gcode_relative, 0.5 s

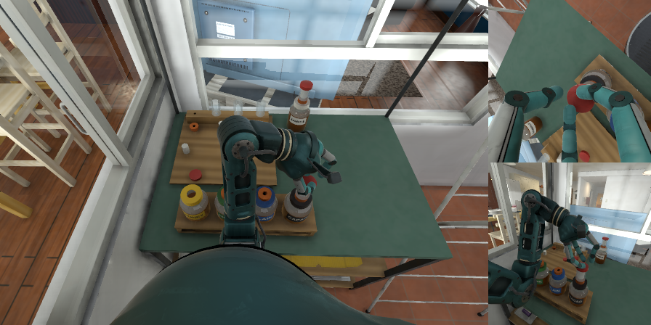R 366 -212 255, 0 -49 -87, -1 87 -49, 23, tips 0 -19 151, 17 10 152, -18 10 151. Base. Head -8 55. Camera 101 -10 729, 57 -8 -82, -14 -99 0

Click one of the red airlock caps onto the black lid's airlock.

G91 G1 X-0.9 Y1.3 Z-10.2 A0.0 B0.0 C0.0 S25.0
M100 (thumb) 0.0 -0.6 0.0
M100 (index) -0.6 -1.5 0.1
M100 (middle) 0.2 -1.2 0.1
